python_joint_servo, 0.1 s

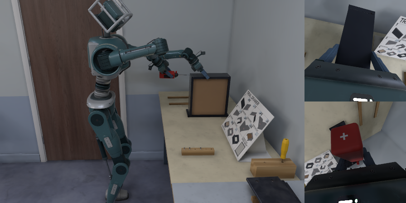R joints 104 -2 -108 106 50 -70 -51, 445 129 306, 67 25 -70, 0 94 34, 42. L joints 73 19 -66 72 -142 72 47, 690 102 304, 67 -1 -74, -3 -100 -1, 95. Torso joints 475. Base. Camera 283 -1734 829, 1 93 -36, 100 -2 -1
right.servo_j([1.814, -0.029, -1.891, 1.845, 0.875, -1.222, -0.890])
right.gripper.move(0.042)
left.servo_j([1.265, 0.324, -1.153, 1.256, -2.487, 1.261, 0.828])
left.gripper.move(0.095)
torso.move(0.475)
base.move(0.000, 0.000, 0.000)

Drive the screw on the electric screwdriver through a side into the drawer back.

right.servo_j([1.808, -0.022, -1.898, 1.821, 0.850, -1.215, -0.883])
right.gripper.move(0.032)
left.servo_j([1.263, 0.327, -1.147, 1.273, -2.476, 1.287, 0.852])
left.gripper.move(0.085)
